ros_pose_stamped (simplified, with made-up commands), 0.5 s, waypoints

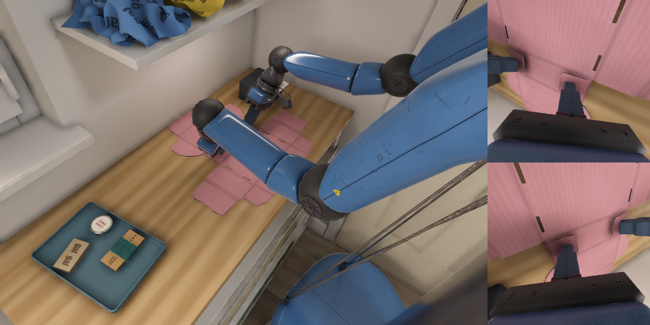R 603 -12 25, 10 43 -90, -16 90 41, 0. L 578 129 25, 24 -36 -90, -16 90 -40, 0. Base. Camera 93 560 674, 45 -51 -73, -70 -71 6
right_pose: {position: {x: 0.6034, y: -0.0125, z: 0.0251}, orientation: {x: -0.069, y: 0.972, z: 0.216, w: 0.068}}
right_gripper: {position: 0.0000}
left_pose: {position: {x: 0.5776, y: 0.1290, z: 0.0250}, orientation: {x: -0.106, y: 0.969, z: -0.196, w: 0.105}}
left_gripper: {position: 0.0000}
base: {forward: 0.0000, left: 0.0000, turn_left: 0.000}

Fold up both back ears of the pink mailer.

right_pose: {position: {x: 0.5920, y: -0.0673, z: 0.0581}, orientation: {x: -0.077, y: 0.990, z: 0.082, w: 0.079}}
right_gripper: {position: 0.0004}
left_pose: {position: {x: 0.5497, y: 0.1724, z: 0.0589}, orientation: {x: -0.090, y: 0.990, z: -0.064, w: 0.093}}
base: {forward: 0.0000, left: -0.0001, turn_left: 0.000}
